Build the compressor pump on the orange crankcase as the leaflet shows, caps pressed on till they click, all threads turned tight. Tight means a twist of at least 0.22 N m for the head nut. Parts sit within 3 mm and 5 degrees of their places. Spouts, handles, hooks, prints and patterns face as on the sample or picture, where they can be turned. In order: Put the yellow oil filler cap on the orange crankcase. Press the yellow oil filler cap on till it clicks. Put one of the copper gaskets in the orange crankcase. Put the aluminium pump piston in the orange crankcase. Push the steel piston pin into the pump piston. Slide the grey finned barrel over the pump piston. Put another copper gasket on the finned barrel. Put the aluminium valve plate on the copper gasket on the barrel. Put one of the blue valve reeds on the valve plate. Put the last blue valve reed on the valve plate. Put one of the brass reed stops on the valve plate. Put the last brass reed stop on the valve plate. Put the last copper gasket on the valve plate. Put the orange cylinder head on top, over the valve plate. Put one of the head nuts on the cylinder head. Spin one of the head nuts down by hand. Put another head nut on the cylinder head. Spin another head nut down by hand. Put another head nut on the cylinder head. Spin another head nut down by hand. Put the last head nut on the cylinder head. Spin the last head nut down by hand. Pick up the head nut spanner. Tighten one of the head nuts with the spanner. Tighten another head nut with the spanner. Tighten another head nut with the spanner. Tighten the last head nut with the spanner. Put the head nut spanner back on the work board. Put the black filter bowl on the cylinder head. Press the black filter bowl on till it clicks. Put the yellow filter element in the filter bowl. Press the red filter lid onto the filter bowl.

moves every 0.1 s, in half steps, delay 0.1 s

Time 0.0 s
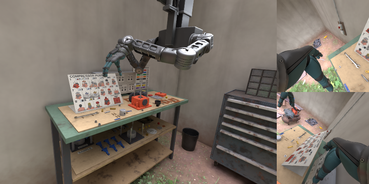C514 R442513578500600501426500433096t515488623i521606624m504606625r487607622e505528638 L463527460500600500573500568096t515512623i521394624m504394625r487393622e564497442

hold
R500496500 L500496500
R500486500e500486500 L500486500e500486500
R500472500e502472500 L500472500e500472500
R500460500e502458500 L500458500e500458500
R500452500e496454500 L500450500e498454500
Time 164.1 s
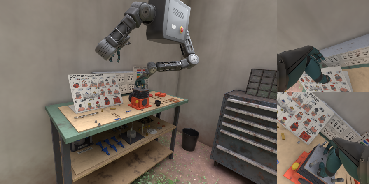C514 R509565539504600506428499570023t515521608i517572608m506545562r490544555e612500544 L446509562499600500591500459058t515490625i523417625m506417626r490460566e450491468

Rt501498499m500499508r500497507
Ri500501500m500500506r500498506
R500494500t501502499i500499500m500500505r500499505
R500480500t501507498i501493498m500500502r500500502
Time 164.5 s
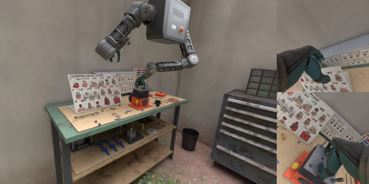C514 R509566539504600506428499569027t516517607i516577607m506543571r490540562e612500544 L446509562499600500591500459058t515490625i523417625m506417626r490460566e450491468

R500460500t501512497i502488496m500500498r500501498
R500442500t500499500i500501500m500500501r500500501
R500434500i499505502m500500502
R500438500e506494492
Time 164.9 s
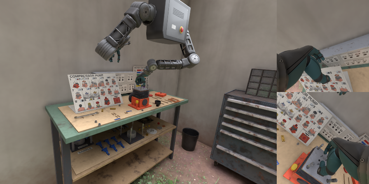C514 R509559539504600505428499569015t517526605i517568605m506543571r490541563e613498543 L446509562499600500591500459058t515490625i523417625m506417626r490460566e450491468

R500450500e502498494
R498466500
R500482500
R500494500
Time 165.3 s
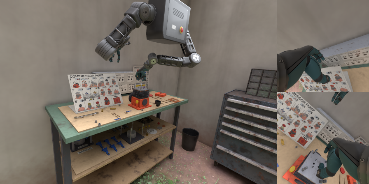C514 R509548539504600505428499569025t516519606i516575607m506543574r490540566e614497541 L446509562499600500591500459058t515490625i523417625m506417626r490460566e450491468

hold
hold
R506494510500498500500
R513488524
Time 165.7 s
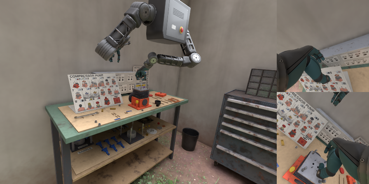C514 R509547539504600506428499569025t516519606i516575607m506543574r490540566e614497541 L446509562499600500591500459058t515490625i523417625m506417626r490460566e450491468

R527480549500494500500
R536472569500492500500
R544464583498490500500
R546462587498490500500
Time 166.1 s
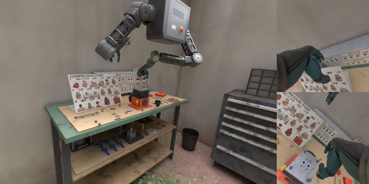C514 R516541552504600505424500566025t516519606i516575607m506543574r490540566e623496549 L446509562500600500591500459058t515490625i523417625m506417626r490460566e450491468

R546464589500490500500e554488569
R544468591500490500500
R535484597500490500500
R525502601500488500500
